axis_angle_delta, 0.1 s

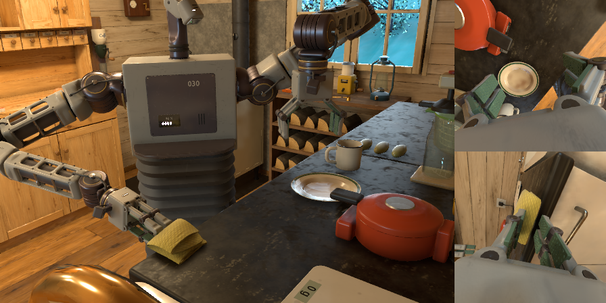R 519 -70 914, 68 71 -20, -15 -14 -98, 29. L 458 295 1106, 0 0 -100, 0 -100 0, 112. Camera 1309 7 1383, -94 10 -34, 12 99 -3

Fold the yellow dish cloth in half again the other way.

right position: 0.3 0.4 -0.1; rotation: -0.12 -0.99 -0.07 0.5; gripper: 2.5
left position: 0.0 0.0 0.0
